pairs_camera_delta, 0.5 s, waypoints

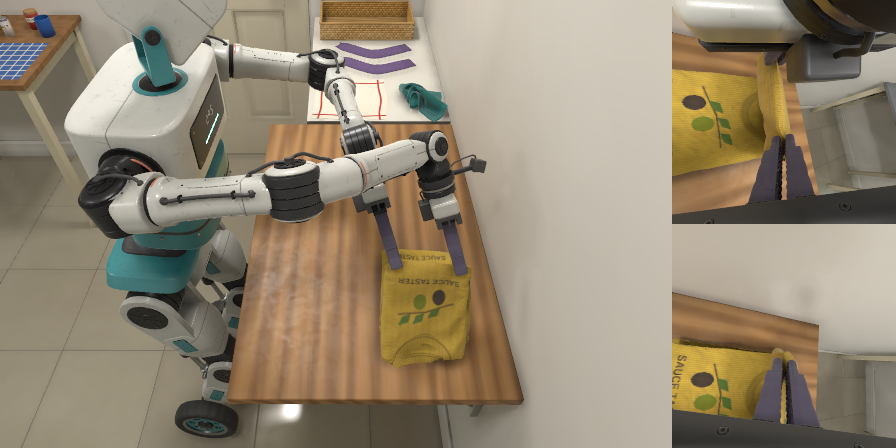R 253 88 991, 32 89 32, -7 36 -93, 7. L 123 79 1002, 30 95 10, -6 12 -99, 6. Base. Camera 956, 0 -68 -74

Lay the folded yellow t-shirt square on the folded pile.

R: position x=+7 y=-14 z=+116 rotation rx=+11.7 ry=+0.6 rz=-0.5 grip=+1 | L: position x=+7 y=-13 z=+117 rotation rx=+4.1 ry=+0.2 rz=+0.0 grip=+1 | base forward=+0 left=+0 turn_left=+0.0
